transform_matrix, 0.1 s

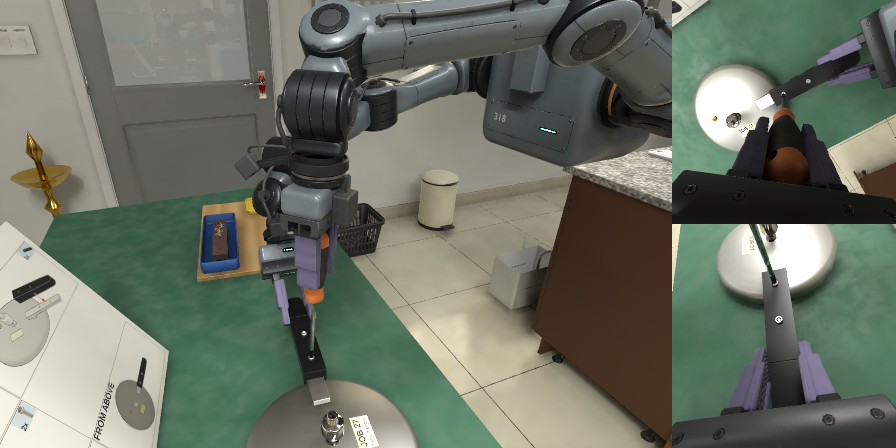R 666 132 55, 9 70 -71, 99 -13 -1, 33. L 669 230 204, 5 1 -100, -74 -67 -4, 33. Base. Camera 827 649 499, -36 -81 -45, -91 41 0
right matrix: 0.093 0.992 0.086 0.666 0.700 -0.126 0.702 0.132 0.708 -0.005 -0.707 0.055; gripper: 0.033
left matrix: 0.673 -0.738 0.053 0.669 -0.739 -0.674 0.008 0.230 0.029 -0.045 -0.999 0.204; gripper: 0.033
base: 0.000 0.000 0.000

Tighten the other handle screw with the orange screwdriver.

right matrix: 0.076 0.994 0.079 0.666 0.703 -0.109 0.703 0.131 0.707 0.002 -0.707 0.055; gripper: 0.001
left matrix: 0.264 -0.963 0.051 0.669 -0.964 -0.264 0.003 0.227 0.011 -0.050 -0.999 0.202; gripper: 0.000
